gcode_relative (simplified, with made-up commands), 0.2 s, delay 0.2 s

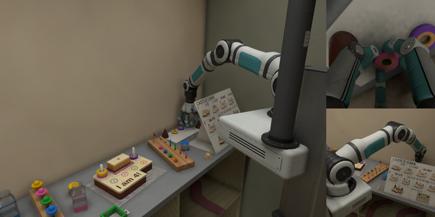R 749 -15 883, 0 0 -100, 94 34 1, 41, tips 0 -11 147, 18 -6 147, 23 30 146, -22 30 147, -19 -6 147. Camera -439 674 1441, 87 -37 -31, -40 -92 -1

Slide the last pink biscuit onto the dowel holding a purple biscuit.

G91 G1 X0.0 Y0.0 Z0.0 A0.0 B0.0 C0.0 S42.1
M100 (index) 2.1 -1.4 -0.5
M100 (little) 2.5 0.5 0.2
